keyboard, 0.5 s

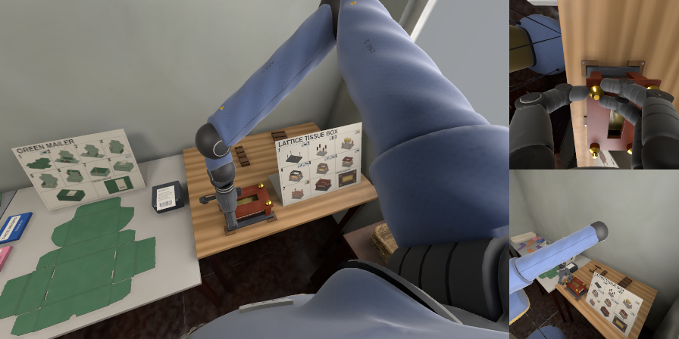R -93 660 356, 0 100 0, -28 0 96, 17, tips 0 -20 158, 15 19 160, -15 19 161. Base. Head -19 48. Camera 1589, 0 75 67, 100 0 0

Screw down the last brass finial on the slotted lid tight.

> a2 f1 e35 x16 thumb 0 3 -2 index 0 -2 -2 middle 0 -3 -2
